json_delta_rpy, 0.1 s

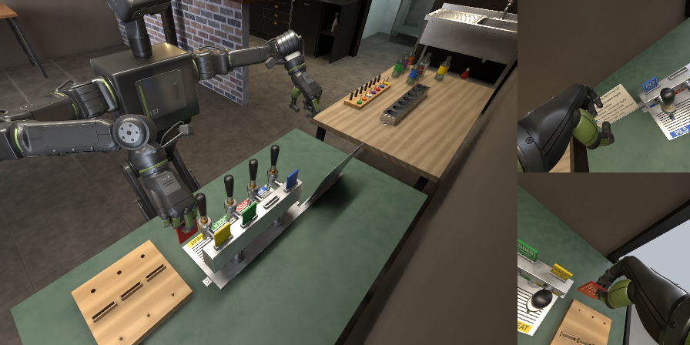R 552 -230 1100, 0 -7 -100, 100 1 0, 1, tips 15 37 124, 24 53 126, 6 53 126, -10 42 56, -22 42 51. L 486 286 1139, 0 -1 -100, -100 -3 0, 17, tips 17 -24 106, 17 -70 108, 6 -43 74, -10 -40 66, -21 -40 59. Base. Camera 903 -372 1590, -49 54 -69, 72 70 3

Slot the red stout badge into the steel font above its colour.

{"right": {"position": {"x": 7.8, "y": 20.7, "z": 6.2}, "rotation": {"roll": -0.4, "pitch": 0.1, "yaw": 0.0}, "grip": 0.00}, "left": {"position": {"x": -0.1, "y": 0.4, "z": -0.1}}}
